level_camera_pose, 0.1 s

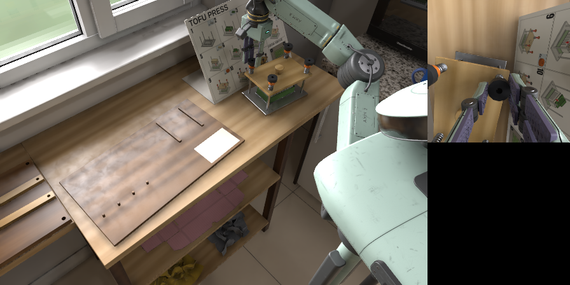R 135 703 967, 0 100 0, -70 0 71, 29. Base. Camera 864, 0 76 65, 100 -1 0
R534676492500600500430500571029 B500500500

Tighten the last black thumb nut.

R533676492500600500467500594022
